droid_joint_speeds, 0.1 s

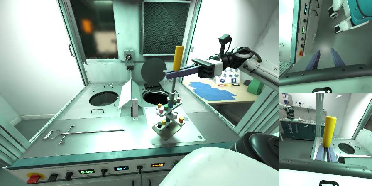R joints 93 125 -70 110 -22 68 -58, 332 -418 1247, 68 68 -28, 70 -71 -1, 12. L joints 131 50 -111 125 -62 85 -37, 340 188 1072, 0 0 -100, -96 28 0, 48. Torso joints 385. Base. Head -43 30. Camera 138 -64 1379, 64 -59 -50, -68 -73 0

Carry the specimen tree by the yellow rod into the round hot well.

[-0.15, -0.12, -0.01, -0.28, -0.21, -0.37, 0.05, 1.00, 0.00, 0.00, 0.00, 0.00, 0.00, 0.00, 0.00, 0.62, 0.000, 0.000, 0.000, 0.00, 0.00, 0.00]
